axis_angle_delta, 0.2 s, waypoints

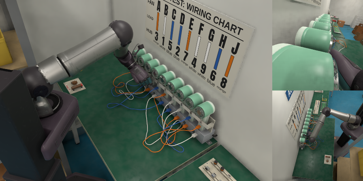R 544 -313 76, 30 -40 -87, -75 -66 4, 2, tips 16 34 107, 18 56 110, 7 45 62, -10 43 55, -22 42 51. Base. Camera -459 -472 901, 73 17 -66, 24 -97 1

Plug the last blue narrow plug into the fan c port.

position: 0.4 -0.5 0.1; rotation: -0.50 -0.86 0.12 0.2; gripper: 0.0; thumb: 0.6 1.7 -1.0; index: 0.5 -2.1 -1.6; middle: 0.0 0.0 0.0; ring: 0.0 0.0 0.0; little: 0.0 0.0 0.0
